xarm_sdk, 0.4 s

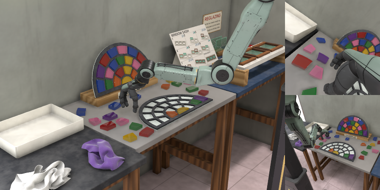R 654 148 85, -1 0 -100, 93 -36 -1, 65, tips 20 14 149, 31 98 150, 8 98 150, -13 48 79. Base. Camera -359 1708 927, 48 -79 -39, -86 -52 1
arm.set_servo_cartesian([654.3, 148.3, 85.2, -179.5, 0.3, 68.7])
arm.set_gripper_position(477)
arm.move_thumb(19.7, 14.0, 148.8)
arm.move_index(31.1, 97.6, 150.2)
arm.move_middle(7.9, 97.9, 149.9)
arm.move_ring(-13.3, 48.2, 79.4)
base.move(0.0, 0.0, 0.0)

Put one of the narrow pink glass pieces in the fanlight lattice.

arm.set_servo_cartesian([679.6, 181.8, 58.0, -179.8, -0.1, 67.4])
arm.set_gripper_position(478)
arm.move_thumb(19.7, 14.3, 148.6)
arm.move_index(31.1, 97.5, 150.2)
arm.move_middle(7.8, 97.8, 149.9)
arm.move_ring(-13.3, 48.2, 78.7)
base.move(-0.1, 0.0, 0.0)
